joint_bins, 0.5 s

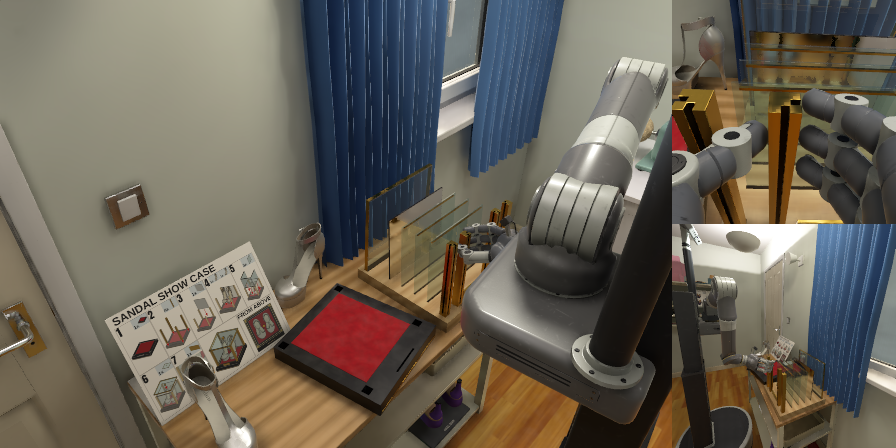R joints 85 71 3 129 85 88 -137, 366 -312 962, 94 -12 -33, -13 -99 0, 23, tips 0 -25 175, 30 22 178, 0 22 178, -30 22 178. Torso joints 963. Base. Camera -90 733 1814, 54 -61 -57, -77 -64 -4

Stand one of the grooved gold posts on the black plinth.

128 128 128 128 128 128 128 6 128 136 125 128 124 127 128 124 127 128 124 127 128 128 128 128
